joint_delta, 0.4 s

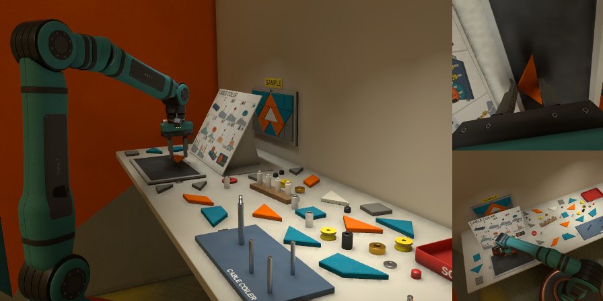R joints -20 0 112 0 68 -51, 604 194 46, 0 -1 -100, -94 33 0, 42. Camera -245 -1052 389, 64 74 -22, 75 -66 -3

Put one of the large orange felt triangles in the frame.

R501502507502490498496
